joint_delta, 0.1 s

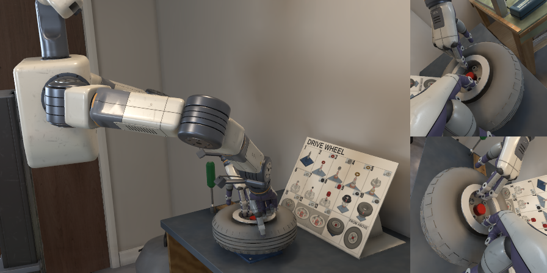R joints 84 40 -120 89 92 -25 -27, 561 -162 959, 10 -15 -98, 34 93 -11, 61, tips 15 -5 124, 15 98 125, 6 44 75, -10 40 66, -22 39 59. L joints 67 25 -94 79 89 -44 -28, 545 15 957, -5 6 -100, -25 97 7, 88, tips 15 5 124, 24 -98 125, 6 -98 125, -10 -40 66, -21 -39 60. Torso joints 878. Base. Camera 85 -1429 1562, 24 94 -24, 96 -26 -6

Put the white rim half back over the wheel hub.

R500502497497491503510485t500500500i497485502m500500500r500500500l500500500 L498503499501499499497485t500500500i500511501m500506500r500500500l500500500
